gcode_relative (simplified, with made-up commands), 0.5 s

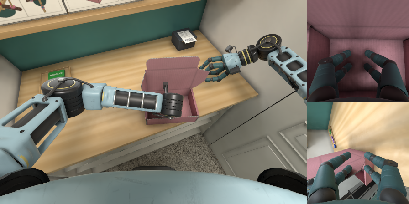R 527 -232 137, 4 78 -63, -3 -63 -78, 29, tips 18 -23 131, 19 22 131, -19 23 131, -19 -22 131. L 425 -52 26, 47 3 -88, 8 -100 1, 29, tips 19 23 131, 19 -23 131, -19 -23 130, -19 22 131. Base. Head 0 60. Camera 119 -1 584, 51 0 -86, 0 -100 0

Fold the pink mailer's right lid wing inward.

T1 G91 G1 X-57.2 Y17.6 Z1.3 A-4.4 B0.2 C3.7 S28.6
T1 M100 (ring) 0.0 0.3 1.0
T2 G91 G1 X0.0 Y0.0 Z0.0 A0.0 B0.0 C0.0 S29.2
T2 M100 (middle) 0.0 0.2 1.3
